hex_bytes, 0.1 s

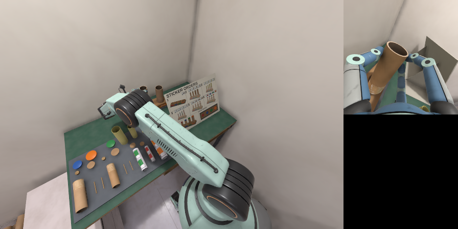R -178 496 593, 73 4 69, 68 3 -73, 39, tips 0 -49 147, 13 10 147, -14 10 147. Base. Camera 700, 0 77 63, 100 0 0

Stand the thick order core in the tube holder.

7C87ED86980480A7F4D39800800800800800800800800800800800800
